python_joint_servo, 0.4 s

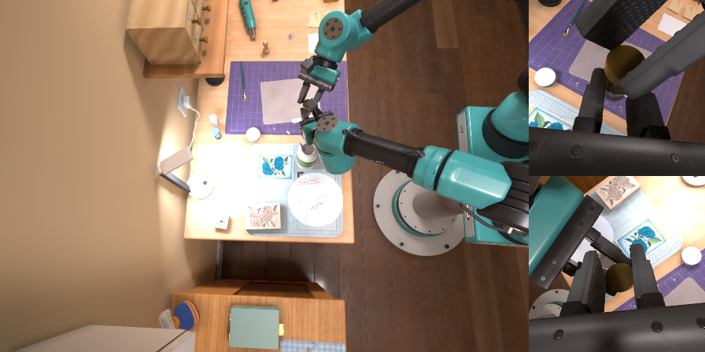R joints -1 36 95 -133 -38 -103, 726 -81 340, 32 71 -62, 91 -41 0, 27. L joints -17 45 81 60 32 81, 719 -70 290, 37 -80 -46, -91 -42 0, 23. Camera 755 340 1118, 9 -25 -97, -99 -9 -7
right.servo_j([-0.023, 0.620, 1.656, -2.318, -0.659, -1.799])
right.gripper.move(0.027)
left.servo_j([-0.305, 0.788, 1.410, 1.051, 0.556, 1.415])
left.gripper.move(0.023)

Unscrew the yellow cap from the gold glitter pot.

right.servo_j([0.005, 0.717, 1.439, -2.479, -1.023, -1.858])
right.gripper.move(0.000)
left.servo_j([-0.278, 0.865, 1.239, 0.899, 0.895, 1.412])
left.gripper.move(0.000)
